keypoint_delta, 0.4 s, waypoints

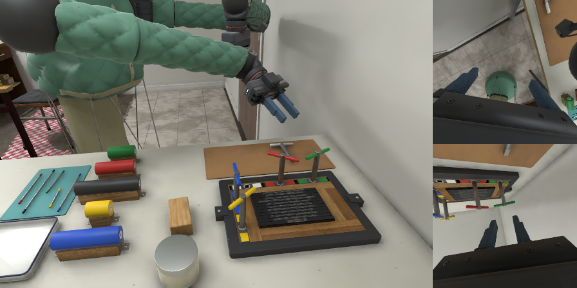R 170 289 612, 48 45 -75, 84 0 54, 34. L 58 246 903, 0 100 0, -55 0 -84, 110. Camera 432, -2 52 86, 100 4 0

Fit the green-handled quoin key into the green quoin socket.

done
